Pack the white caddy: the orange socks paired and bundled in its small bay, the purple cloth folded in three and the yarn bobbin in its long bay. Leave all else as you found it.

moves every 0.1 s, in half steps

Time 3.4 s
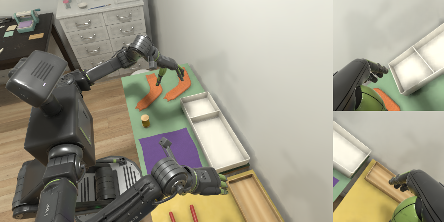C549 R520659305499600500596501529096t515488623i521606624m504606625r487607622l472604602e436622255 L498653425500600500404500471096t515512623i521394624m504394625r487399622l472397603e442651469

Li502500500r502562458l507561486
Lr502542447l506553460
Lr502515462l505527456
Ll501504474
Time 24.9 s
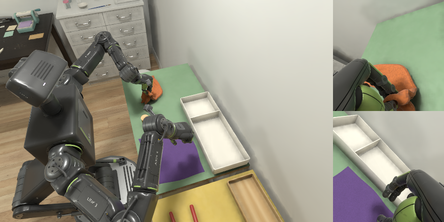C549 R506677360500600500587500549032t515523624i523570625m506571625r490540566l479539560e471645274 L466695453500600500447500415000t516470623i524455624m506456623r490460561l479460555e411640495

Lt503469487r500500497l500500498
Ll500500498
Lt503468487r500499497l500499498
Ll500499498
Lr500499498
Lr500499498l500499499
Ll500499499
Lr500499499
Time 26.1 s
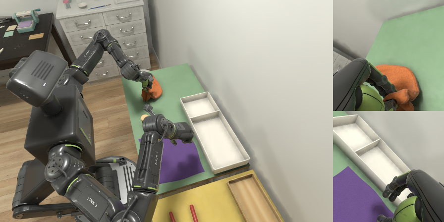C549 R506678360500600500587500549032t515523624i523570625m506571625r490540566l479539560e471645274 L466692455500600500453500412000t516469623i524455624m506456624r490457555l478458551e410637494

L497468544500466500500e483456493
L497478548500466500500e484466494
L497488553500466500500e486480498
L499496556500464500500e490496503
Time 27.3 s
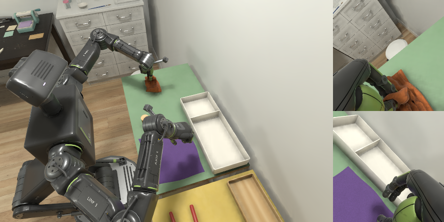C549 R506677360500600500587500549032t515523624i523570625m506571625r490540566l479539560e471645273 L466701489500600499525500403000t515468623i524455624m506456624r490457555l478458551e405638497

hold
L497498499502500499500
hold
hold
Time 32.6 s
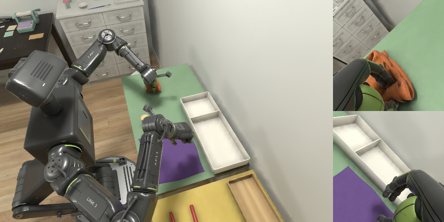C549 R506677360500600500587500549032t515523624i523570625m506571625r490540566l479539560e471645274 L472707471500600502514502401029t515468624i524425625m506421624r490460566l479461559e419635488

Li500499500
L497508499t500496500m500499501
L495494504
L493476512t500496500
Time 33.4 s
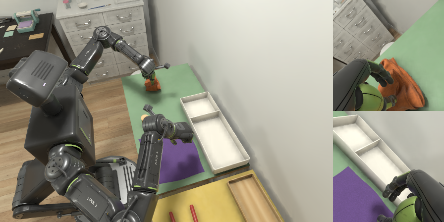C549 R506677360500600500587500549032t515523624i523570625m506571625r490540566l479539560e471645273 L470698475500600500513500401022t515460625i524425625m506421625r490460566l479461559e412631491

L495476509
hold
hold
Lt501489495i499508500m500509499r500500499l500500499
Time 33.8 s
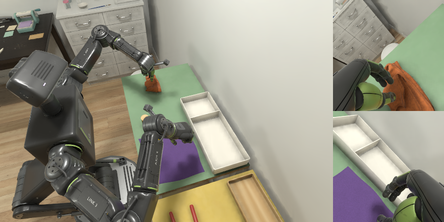C549 R506677360500600500587500549032t515523624i523570625m506571625r490540566l479539560e471645274 L470694477500600500513500401017t515455625i524425625m506421625r490460566l479461559e410631492

L497496499t500502500i500504501m500505500r500500501l500500501
Li500504500m500505500
Li500505500m500504500r500500501
hold
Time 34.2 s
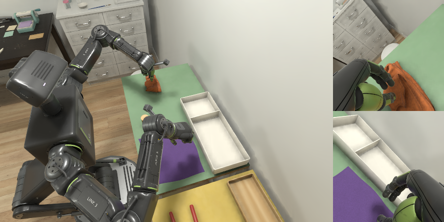C549 R506677360500600500587500549032t515523624i523570625m506571625r490540566l479539560e471645274 L470694477500600500513500401011t515455624i523431625m506428625r490460566l478461560e410630492

Li500505500m500505500
Li500505500m500504500
Li500505500m500504500
Li500505500m500504500
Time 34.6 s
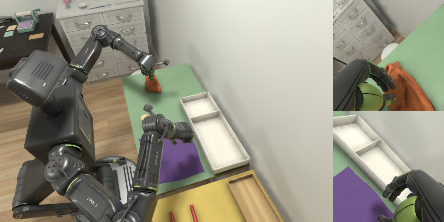C549 R506677360500600500587500549032t515523624i523570625m506571625r490540566l479539560e471645273 L470694477500600500513500401006t515456625i523438625m506433625r490460566l478461560e410630492

Li500505500m500504500
Li500505500m500504500
Lt500504500i500501500m500505500
L500502496500502500500t500519500i500487500m500492500
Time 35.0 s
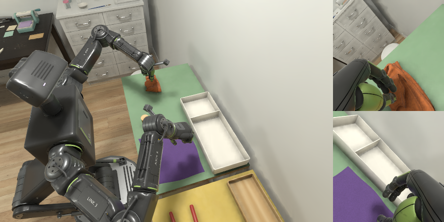C549 R506677360500600500587500549032t515523624i523570625m506571625r490540566l479539560e471645273 L470694477500600500513500401001t515457625i523443625m506438625r490460566l478461560e410630492

L503504492503504501500t500526500i500481500m500484500
L504506489504504500500t500522500i500483500e514490489
L505510487506506499500e517496489
L506512481507508501500e522502489
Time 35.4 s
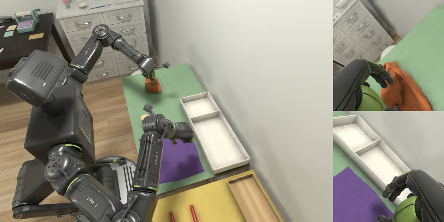C549 R506677360500600500587500549032t515523624i523570625m506571625r490540566l479539560e471645273 L471695475500600503511503401042t515481625i523424626m506424625r490460566l478461560e413630490

L506516481507508501500e524502486
L506520484506506499500
L504520489504504500500
L502518495
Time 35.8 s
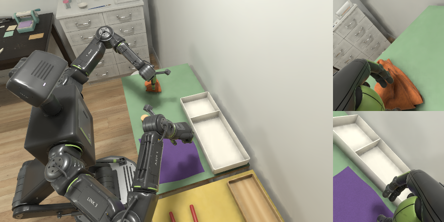C549 R506677360500600500587500549032t515523624i523570625m506571625r490540566l479539560e471645273 L472700472500600508505508400046t515483625i523423626m506422625r490460566l478461560e418631488

L499518498
L497516499
L497516499
L499516498
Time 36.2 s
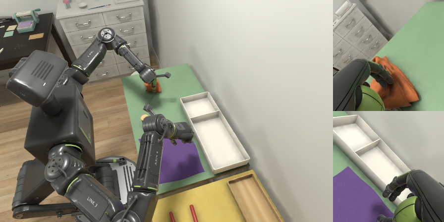C549 R506677360500600500587500549032t515523624i523570625m506571625r490540566l479539560e471645273 L472704471500600508505508400046t515483625i523423626m506422625r490460566l478461560e419633488

L500516500
L498514501
L497514499
L497510499
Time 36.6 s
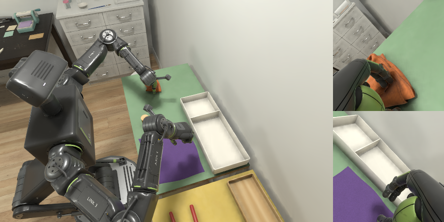C549 R506677360500600500587500549032t515523624i523570625m506571625r490540566l479539560e471645273 L472708471500600508505508400046t515483625i523423625m506422625r490460566l478461560e420634488

hold
Lm501501501
hold
Lt500496500i500502500m500502501
Lt500494500i500505500m500504501
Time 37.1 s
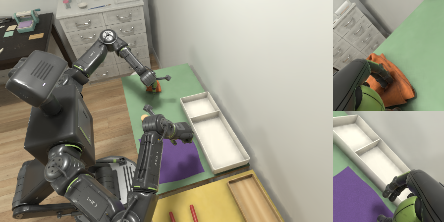C549 R506677360500600500587500549032t515523624i523570625m506571625r490540566l479539560e471645274 L472708471500600509505509401045t515483625i524423625m506422625r490460566l478461560e420635487

Lt500494500i500505500
Lt500494499i500505500m500505500
Lt500495500i500506500m500505500
Lt500495500i500506500m500505500
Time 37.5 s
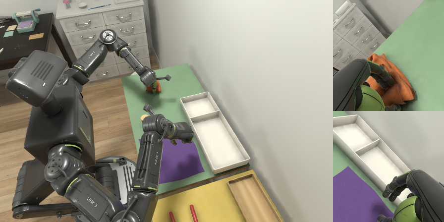C549 R506677360500600500587500549032t515523624i523570625m506571625r490540566l479539560e471645274 L472708471500600509505509401034t515475624i524428626m506426625r490460566l478461560e420635487

Li500506500
Lt500495500i500507500m500504501
Lt500495500i500507500m500504501
Li500508499m500504500
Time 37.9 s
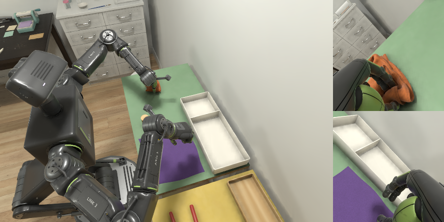C549 R506677360500600500587500549032t515523624i523570625m506571625r490540566l479539560e471645274 L472707471500600509505509401025t515471625i524433626m506429625r490460566l478461560e420635488

Lt500495500i500508499m500505500
Lt500495499i500508499m500505500
Lt500495500i499507500
Lt500495500i499507500m500504501
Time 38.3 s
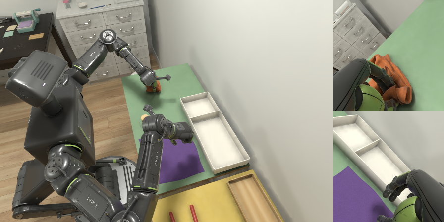C549 R506677360500600500587500549032t515523624i523570625m506571625r490540566l479539560e471645274 L472707471500600509505509401014t515466625i524439626m507435625r490460566l478461560e420635488

Lt500495500i499503499m500504501
Lt500493499m500504500
L497508499498502501500t500492499m500501500
hold
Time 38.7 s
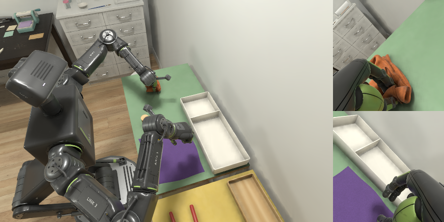C549 R506677360500600500587500549032t515523624i523570625m506571625r490540566l479539560e471645274 L473707471500600509505509401010t515463625i524440626m507436625r490460566l478461560e420634488

Lt500489496i499508498m499505498r500500499l500500499
Lt502477490i498514495m499512496r500500497l501500497
Lt504467483i496520492m499517493
Lt504468483i496520492m499516493r500500497l501499497
L497506499r500500497l501499497
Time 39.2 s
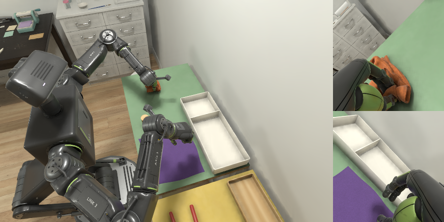C549 R506677360500600500587500549032t515523624i523570625m506571625r490540566l479539560e471645273 L473707471500600509504509401004t515459624i524441626m506439624r490460563l479461556e420634488

L497506499r500500497
Lr500500497l500500498
Lr500500497l500500498
L497504499l500500498
Lr500499497l500499498
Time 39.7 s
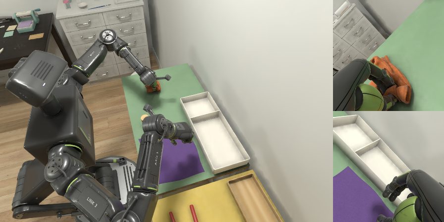C549 R506677360500600500587500549032t515523624i523570625m506571625r490540566l479539560e471645274 L473707471500600509504509400004t516459624i525441626m505440624r490460559l479460553e420634488

hold
Ll500499499
L497504499r500499499l500499499
hold
Lr500499499
Lr499499499
hold
Lr500499499
hold
Lr500499500
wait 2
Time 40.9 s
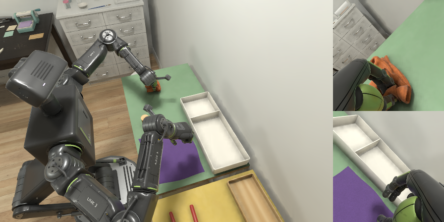C549 R506677360500600500587500549032t515523624i523570625m506571625r490540566l479539560e471645274 L473707471500600509504509400004t516459624i525441626m505440624r490457556l478458551e420634488

L495492504498498501500
L494476510496496500500
L491460518491494500500
L489448523490492498500e464478513
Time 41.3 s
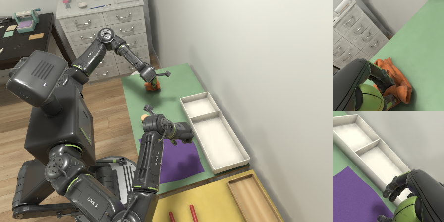C549 R506678360500600500587500549032t515523624i523570625m506571625r490540566l479539560e471645273 L472703473499600505507505400003t516459624i525441626m505441624r490457556l478458551e416633490

L491448522490494498500
L493456517493496499500
L495472512496496500500
L497488504
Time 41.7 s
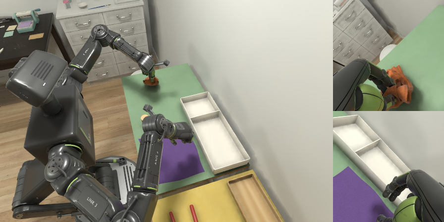C549 R506677360500600500587500549032t515523624i523570625m506571625r490540566l479539560e471645273 L470694477500600500511500401003t516459624i525441626m505441624r490457556l478458551e410630492

hold
hold
L493486521500492500500
L488480544500484500500
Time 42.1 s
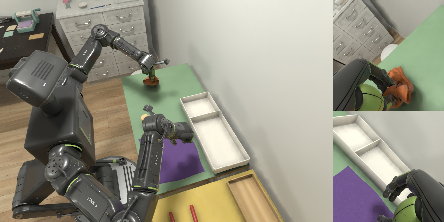C549 R506677360500600500587500549032t515523624i523570625m506571625r490540566l479539560e471645273 L470693478500600500512500401003t516459624i525441626m505441624r490457556l478458551e409630492

L484498554500482500500t504468483
L486524554500482500500
L490538543500486500500
L492538529502490499500m500513494e496514506
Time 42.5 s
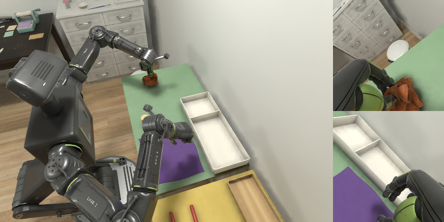C549 R506677360500600500587500549032t515523624i523570625m506571625r490540566l479539560e471645273 L467696490500600499526499404003t516459624i525442626m505441624r490457556l478458551e406633495

L494522514
L497504504
L499500498500500500500
L499498498
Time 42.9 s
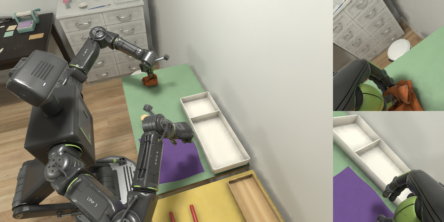C549 R506677360500600500587500549032t515523624i523570625m506571625r490540566l479539560e471645273 L467700492500600500529500404003t516459624i525442626m506441624r490457556l478458551e405634495

hold
Lt502480490i497510495m500506497r500501502l500501501
L499496498t500504498i498495499m500493500r500503504l500501503
L499494498t500521500i499485499m500484501r500502508l501503506
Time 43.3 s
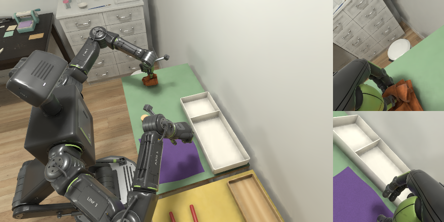C549 R506677360500600500587500549032t515523624i523570625m506571625r490540566l479539560e471645273 L467699492500600500529500404009t515461623i524439625m506437624r490459559l478460553e406634495

L497490499t500511501i500496500m500498502r500501505l501502507
L496476502500508500500t500519501i500488500m500491501
L497460504500516500500t500521500i500481500m500483500r500500502
L497452504500518500500t500531500i500469500m500472500r500500502
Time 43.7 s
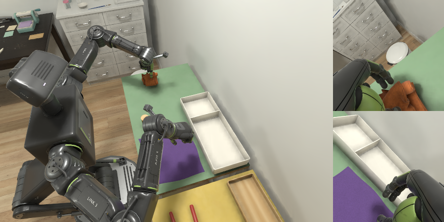C549 R506677360500600500587500549032t515523624i523570625m506571625r490540566l479539560e471645273 L467695492500600500523500403042t515482625i524424626m506425626r490459563l479461559e403633496

L497454504500520500500t500526500i500474500m500472500r500500502
L498472501500532500500m500481500r500500502
L497490499500548500500t500508499e460502513
L498498501500562500500i500497499e446510517
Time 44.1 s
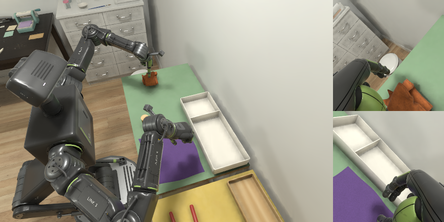C549 R506677360500600500587500549032t515523624i523570625m506571625r490540566l479539560e471645273 L467689493500600500491500400096t515509624i524398625m506396626r490459566l479461559e396632498

L498498501500570500500
L497498499500574500500
L499498498499576498500
L499498498499576498500
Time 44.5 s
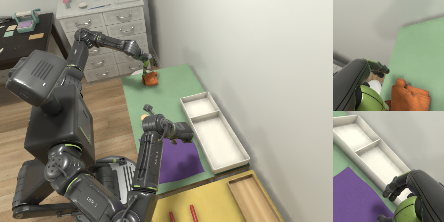C549 R506677360500600500587500549032t515523624i523570625m506571625r490540566l479539560e471645273 L467689493500600500439499421096t515510624i524396625m506396626r490459566l479461559e382639502

L497498499500574500500
L497498499500566500500
L499498498499552498500
L500498500501530497500
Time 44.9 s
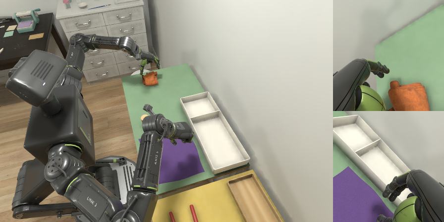C549 R506677360500600500587500549032t515523624i523570625m506571625r490540566l479539560e471645273 L467689493500600500412500452096t515510624i524396625m506396626r490459566l479461559e372646504

hold
L499498498500502500500
hold
hold
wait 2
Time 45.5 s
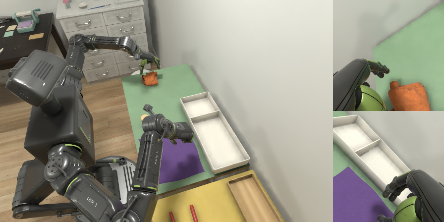C549 R506677360500600500587500549032t515523624i523570625m506571625r490540566l479539560e471645273 L467689493500600500410500457096t515510624i524396625m506396626r490459566l479461559e371647504

Le497492499
L498498496
hold
hold
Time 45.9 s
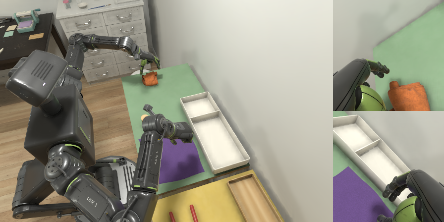C549 R506677360500600500587500549032t515523624i523570625m506571625r490540566l479539560e471645273 L467689493500600500410500457096t515510624i524396625m506396626r490459566l479461559e371646504

hold
L496506497500508500500
L496514495500518500500
L495524494500526500500
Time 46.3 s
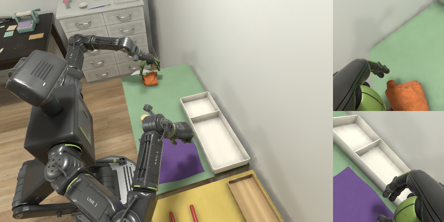C549 R506677360500600500587500549032t515523624i523570625m506571625r490540566l479539560e471645274 L466691492500600500406500465096t515510624i524396625m506396626r490459566l479461559e370647504

L495536494500528500500
L496558495500520500500
L498574496500512500500
L498566496
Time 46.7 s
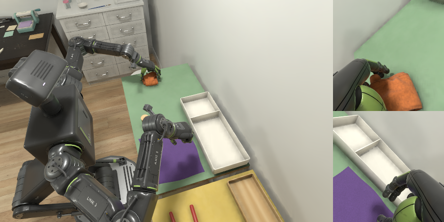C549 R506677360500600500587500549032t515523624i523570625m506571625r490540566l479539560e471645273 L466705491500600500402500478096t515510624i524396625m506396626r490459566l479461559e368651504

L499546498
L499522498
hold
L497504499
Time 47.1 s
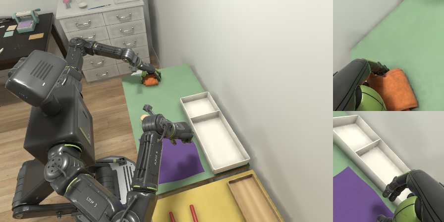C549 R506677360500600500587500549032t515523624i523570625m506571625r490540566l479539560e471645274 L466709491501600500402501478096t515510624i524396625m506395625r490459566l479461559e368652504

hold
Lm501500500
hold
Lt500496501i500503501m501503500
Lt500486501i500515501m500512500
hold
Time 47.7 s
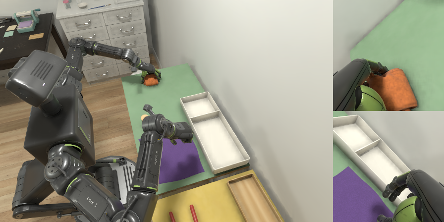C549 R506677360500600500587500549032t515523624i523570625m506571625r490540566l479539560e471645273 L466709491501600500402501478086t515504625i524406626m506400625r490459566l479461559e368652504

Lt500489500i500511500m500513501
Lt500489500i500510500m500513501
Lt500488500i500511500m500513501
Lt500487500i500510500m500512500
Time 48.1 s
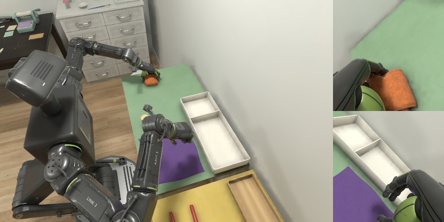C549 R506677360500600500587500549032t515523624i523570625m506571625r490540566l479539560e471645273 L466709491501600500402501479062t515493624i524419626m506413626r490459566l479461559e368652504

Lt500488500i500511500m500512500
Lt500489500i500505500m500512500
Lt500489500i500505500m500507500
Lm500505500
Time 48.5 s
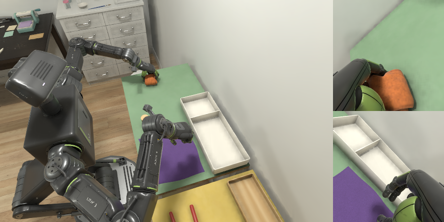C549 R506677360500600500587500549032t515523624i523570625m506571625r490540566l479539560e471645273 L466709491500600500402500478047t515486625i524424626m506424625r490459566l479461559e368652504

Lt500496500m500503500
Lt500495500m500503500
Lt500494500
hold
Lt501488498i499507498m500505498r500500499
L500504500t502477495i499513497m500511497r500500497l501499498
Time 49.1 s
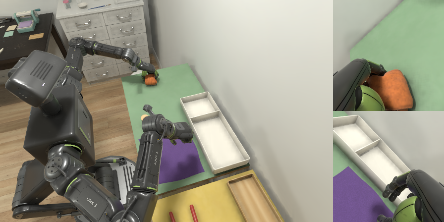C549 R506677360500600500587500549032t515523624i523570625m506571625r490540566l479539560e471645274 L465709491500600500402500478041t515484625i524428626m506428625r490459566l479461559e368652504

L501484497t502475494i499513497
L503456492t501485497i499508499r500500497l501500497
L506424484t500498500i500503500m500503500r500500497l500500497
L506410479t500503502i500501501m500501501
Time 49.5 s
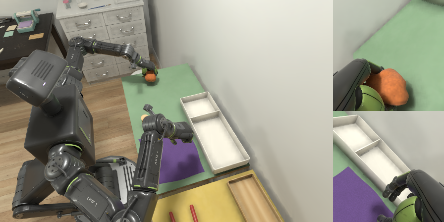C549 R506677360500600500587500549032t515523624i523570625m506571625r490540566l479539560e471645274 L466700490500600500402500478015t516467622i523437624m506437623r490459562l479461556e368650504

L505414482t500503501r500500497l500500498
L504428485t500502501m500501501r500500497l500499498
L502458490i500502500r500499498
L500484496t500501500r500499500l500499500
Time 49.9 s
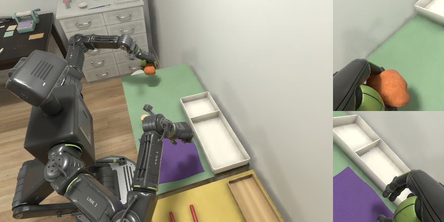C549 R506677360500600500587500549032t515523624i523570625m506571625r490540566l479539560e471645274 L467686487500600500402500478019t515471624i523437625m506437625r490460559l479460554e371647504

Lr500499502l500500502
Lr500500503
Ll500501503
L501496497t500500501r500501502
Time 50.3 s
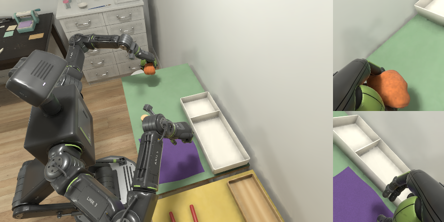C549 R506677360500600500587500549032t515523624i523570625m506571625r490540566l479539560e471645274 L467686487500600500402500478020t515473624i524438625m506437625r490459562l478460556e371647504

L518494482r500501502l501501502
L541492465500498500500
L561488448500496500500r500500502
L573486435500494500500l500500501e590446483
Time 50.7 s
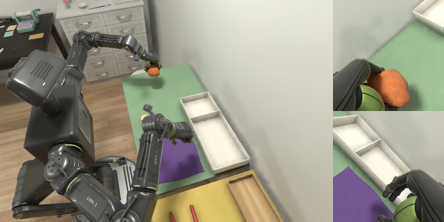C549 R506677360500600500587500549032t515523624i523570625m506571625r490540566l479539560e471645274 L475684480500600500403500477021t515474625i524438625m506437625r490460564l479461557e381641503

L578484428e598444472
L581484429502496499500e599452465
L579490430500494500500e599466461
L578492428e595470453
